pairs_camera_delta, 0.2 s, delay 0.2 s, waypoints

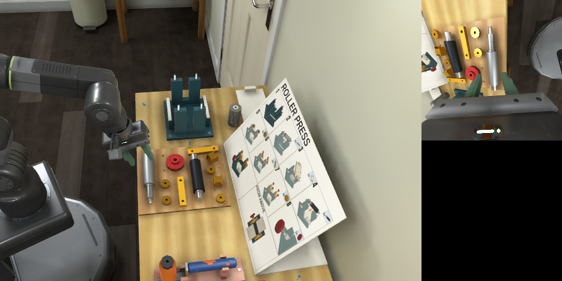R -192 48 1044, 25 58 77, -96 28 10, 44. Base. Camera 937, 5 -63 -77

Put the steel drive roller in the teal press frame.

position x=+4 y=+6 z=+10 rotation rx=+0.0 ry=+0.3 rz=+0.2 | base forward=+0 left=+0 turn_left=+0.0
